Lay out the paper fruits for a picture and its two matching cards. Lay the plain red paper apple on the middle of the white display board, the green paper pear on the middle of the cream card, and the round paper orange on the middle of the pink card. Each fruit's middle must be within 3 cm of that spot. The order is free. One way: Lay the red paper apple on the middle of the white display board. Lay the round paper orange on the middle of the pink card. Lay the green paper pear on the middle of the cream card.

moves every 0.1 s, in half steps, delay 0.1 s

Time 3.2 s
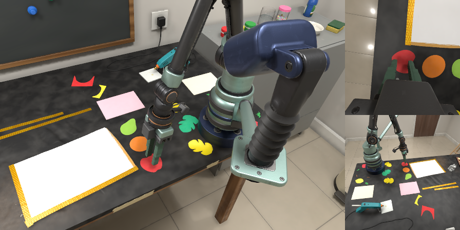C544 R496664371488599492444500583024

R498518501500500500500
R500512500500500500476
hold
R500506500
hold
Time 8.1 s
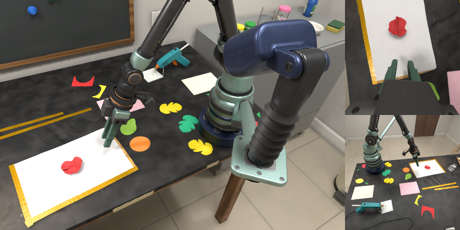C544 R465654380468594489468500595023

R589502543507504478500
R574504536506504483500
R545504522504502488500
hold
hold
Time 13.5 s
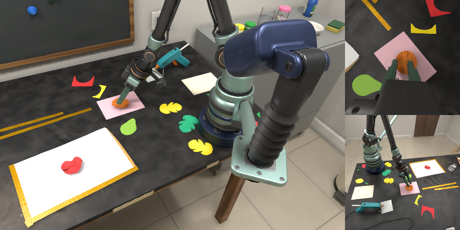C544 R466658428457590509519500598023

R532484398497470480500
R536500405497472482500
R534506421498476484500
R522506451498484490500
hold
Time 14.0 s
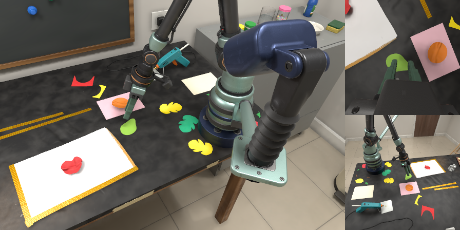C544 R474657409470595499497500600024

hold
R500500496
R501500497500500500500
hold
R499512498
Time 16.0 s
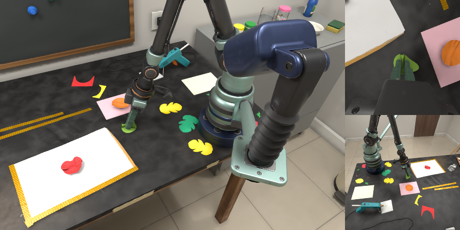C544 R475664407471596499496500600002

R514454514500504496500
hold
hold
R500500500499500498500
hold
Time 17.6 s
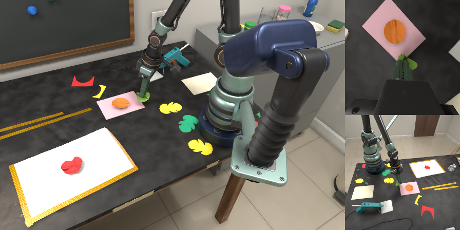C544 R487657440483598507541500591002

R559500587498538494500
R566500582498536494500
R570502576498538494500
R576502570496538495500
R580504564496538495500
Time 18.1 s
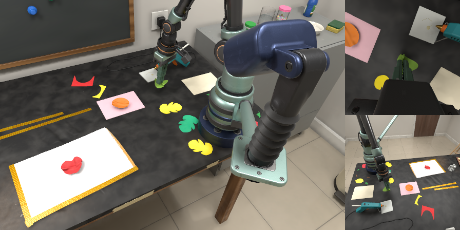C544 R503657459490599509569500572002

R582504559497538497500
R584506552497536497500
R587506544497536497500
R589508537495538498500
R591510530495538498500
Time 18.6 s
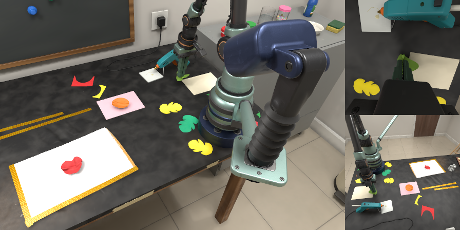C544 R524658471496600508589500545002

R593514525495538498500
R582522518495534498500
R564532510496526500500
R541538506497516499500
R518534502
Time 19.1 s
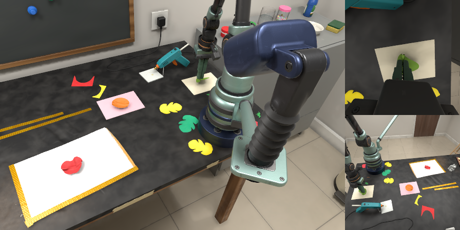C544 R542665475499600504598500520002

R504524500
R500514500
R500512500500500500528
hold
R500510500
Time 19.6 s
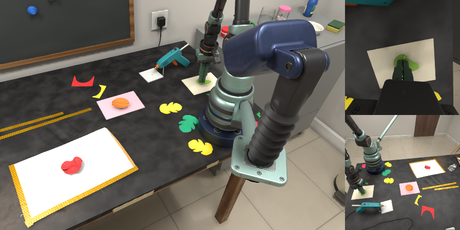C544 R542668475499600505598500519028

hold
hold
hold
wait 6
R501490497
R501464497500500500540
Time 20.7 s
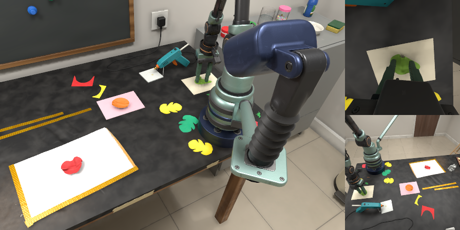C544 R542668475499600504598500519029

R499430498500500500540
R497408499500500500540
R499408498500500500539
R499422498
R500452500
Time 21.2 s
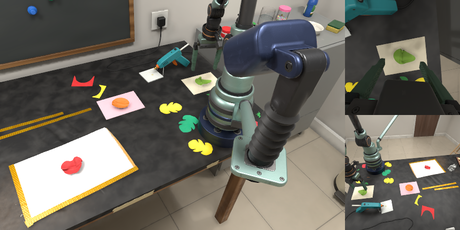C544 R542650475499600505598500519080

R500482500
hold
hold
hold
hold
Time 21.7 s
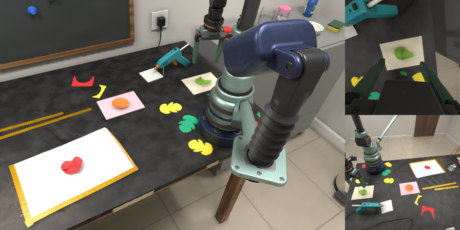C544 R543644475499600504598500519080

hold
hold
hold
hold
hold
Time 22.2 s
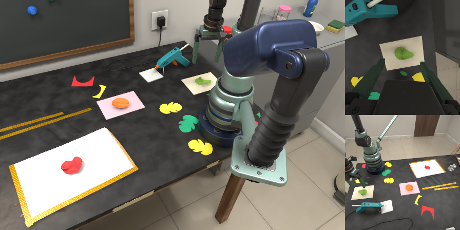C544 R542644475499600504598500519080

done
